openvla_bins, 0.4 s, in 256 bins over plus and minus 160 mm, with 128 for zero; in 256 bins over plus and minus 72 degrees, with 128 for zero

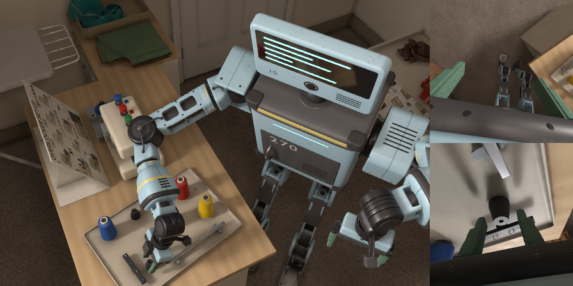R -214 389 1452, -38 69 61, 41 72 -56, 48. L 342 267 1093, -2 61 79, -90 -36 25, 110. Base. Camera 1430, 1 -61 -79

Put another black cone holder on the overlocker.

128 132 133 128 128 128 111 128 128 128 128 128 128 255 128 128 128
